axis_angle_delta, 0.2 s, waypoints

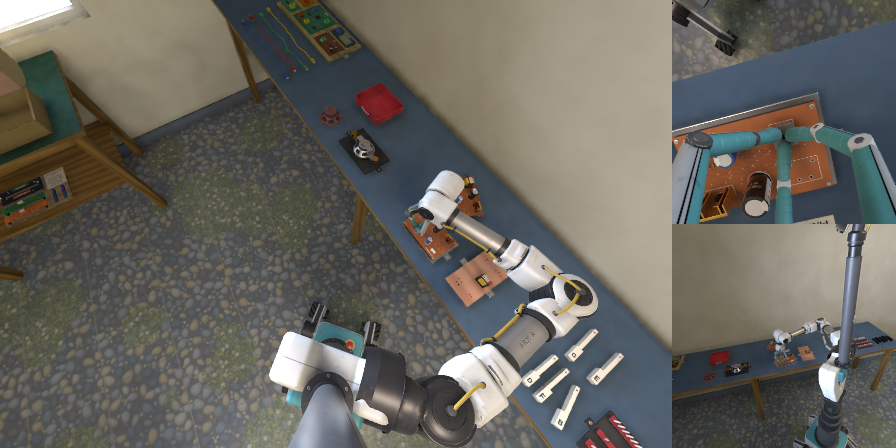R 563 -150 38, 1 0 -100, 99 11 1, 5, tips 0 -10 198, 7 4 198, -8 4 198. Base. Camera 99 11 1010, 36 12 -93, 32 -95 0

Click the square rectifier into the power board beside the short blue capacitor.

position: -0.3 0.1 -1.9; rotation: 0.05 1.00 -0.07 0.6; gripper: 0.0; thumb: 0.0 1.2 -0.4; index: -1.6 -0.9 -0.6; middle: 1.6 -0.9 -0.6
base: 0.0 0.0 0.0
